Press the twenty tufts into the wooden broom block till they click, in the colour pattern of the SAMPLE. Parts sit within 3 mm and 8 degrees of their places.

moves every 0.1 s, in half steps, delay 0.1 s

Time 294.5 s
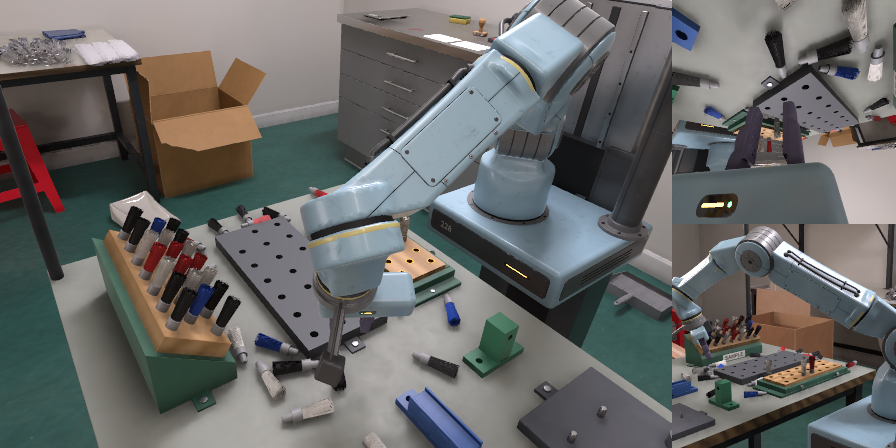C532 R508607359498594535400500495025e566528390

R490528477494500499500
R495512491
hold
hold
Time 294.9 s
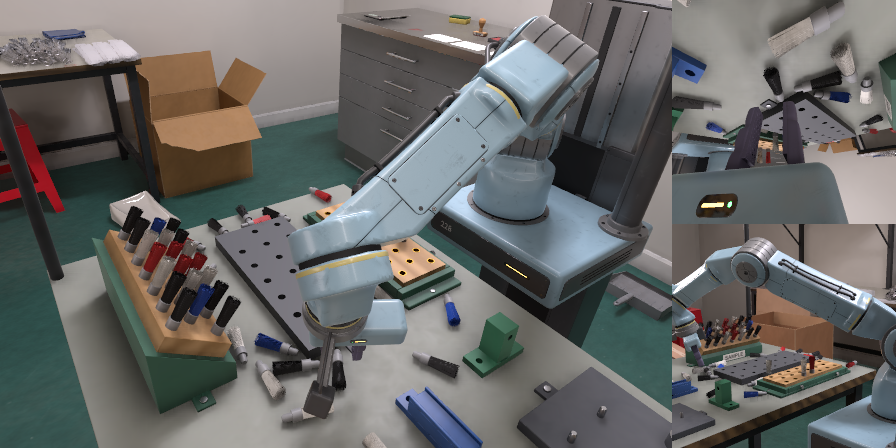C532 R505613353499595531400501494025e563535388

hold
R499522506
R499542511
R499546511
R500536510
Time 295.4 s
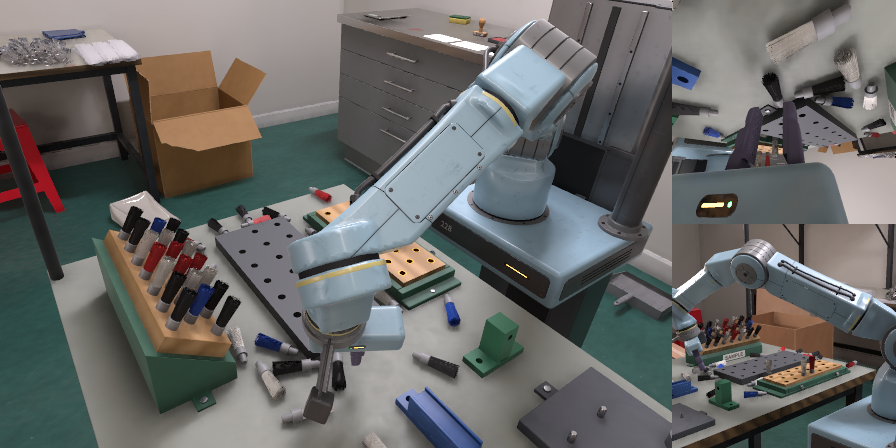C532 R505618354499595531400501494025e562536387

R499530508
R499528506
R500518503
R500508500
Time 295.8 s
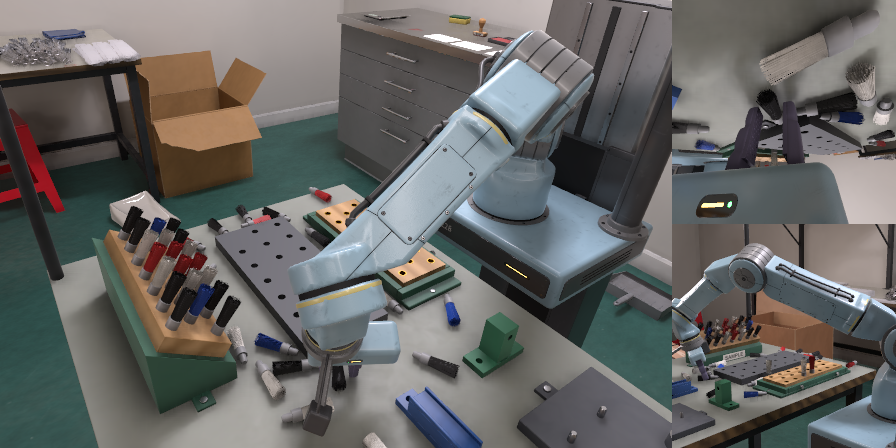C532 R505625356499595531400500494025e562539386

hold
hold
R500502500500500500475
hold
hold
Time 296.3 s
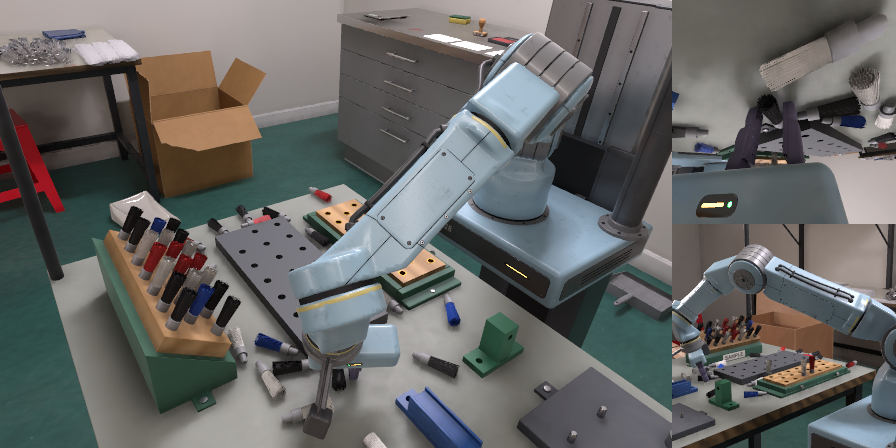C532 R505625356499595531400500494025e562539386

hold
hold
hold
hold
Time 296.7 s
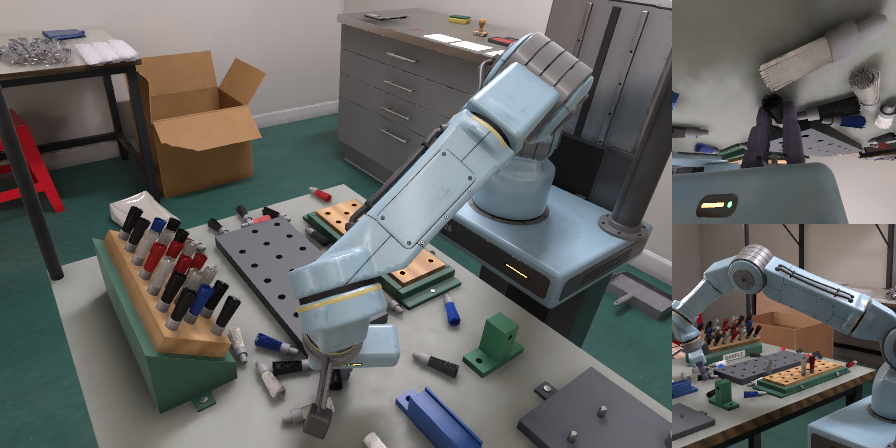C532 R505625356499595531400500494014e562539386

hold
R500482503
R500460507497500500500
R505440519490498497500e501438534
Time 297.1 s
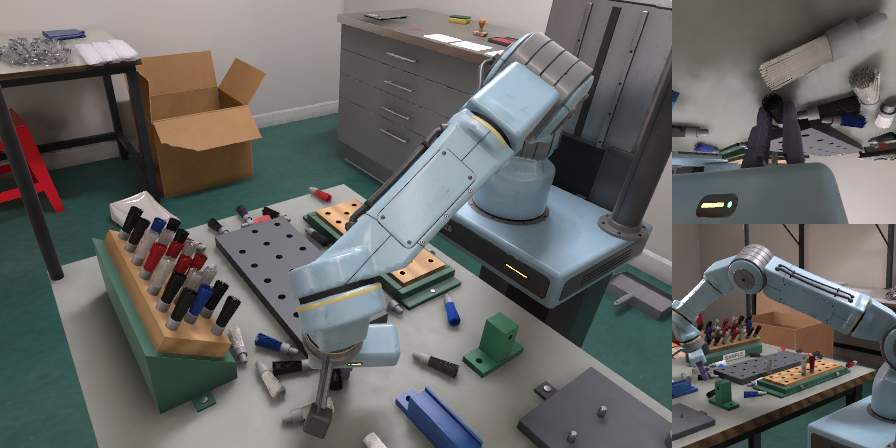C532 R505624356499595531400501494013e562538386

R506436534484494495500
R507432552475492491500
R512434564470492488500
R512444571467492487500
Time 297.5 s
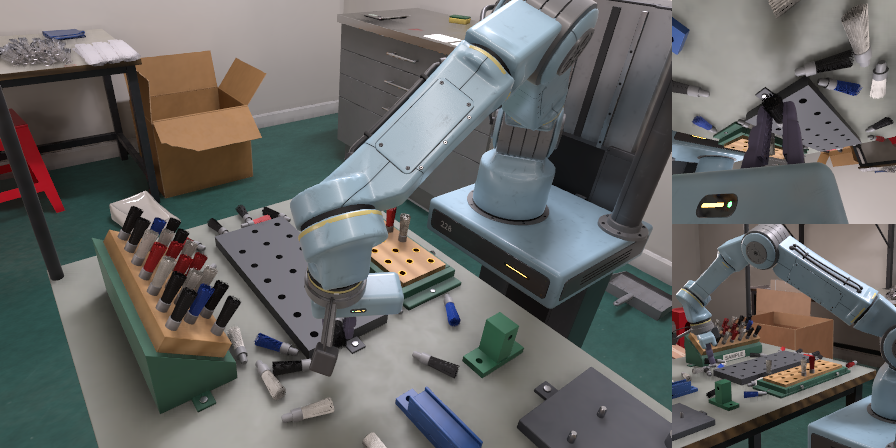C532 R506611363501598520401503490013e562521397

R512458571466490488500
R514472570467490490500
R512484569469490489500
R511494570466490488500
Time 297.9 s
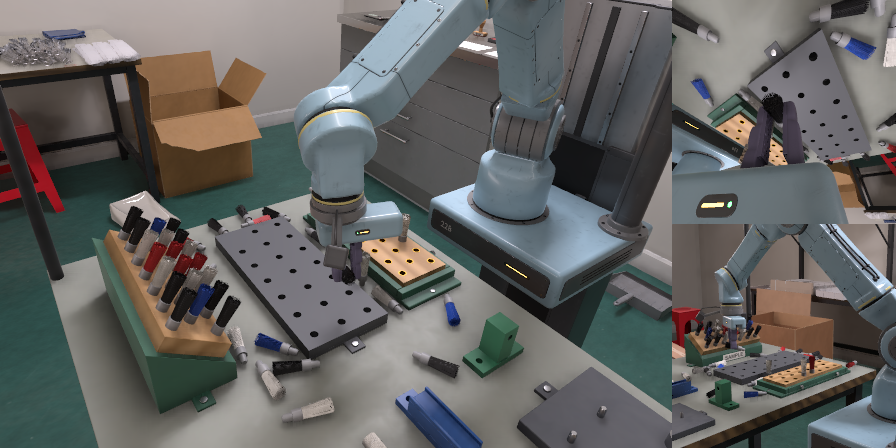C532 R509601379509599495402508482013e561503417

R509498571466490488500
R512500571467490487500
R512500571467490487500
R512500571466490488500
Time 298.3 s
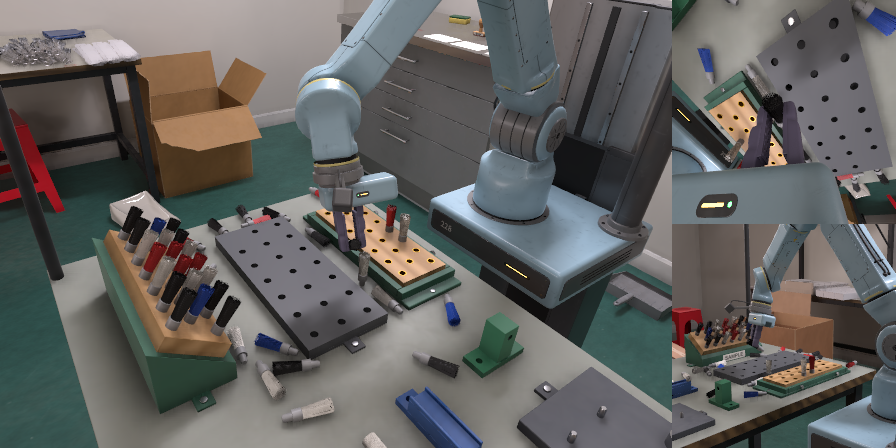C532 R511600392517595474404510473013e555496436

R512500569466490488500
R511500570466490488500
R512500571466490488500
R512500571466488488500
